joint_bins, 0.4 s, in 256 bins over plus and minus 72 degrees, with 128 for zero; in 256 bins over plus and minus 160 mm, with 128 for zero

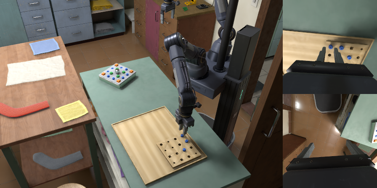R joints -33 32 5 75 -19 86 41, 445 -1 309, 0 0 -100, 0 100 0, 110. L joints 97 33 -37 84 37 58 -74, -170 626 65, 1 0 -100, -93 36 -1, 27. Torso joints 561. Base. Camera -691 1522 1157, 52 -57 -64, -74 -67 -1

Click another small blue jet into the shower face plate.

128 128 128 128 128 128 128 255 129 129 128 128 129 128 127 63 128 128 128 128
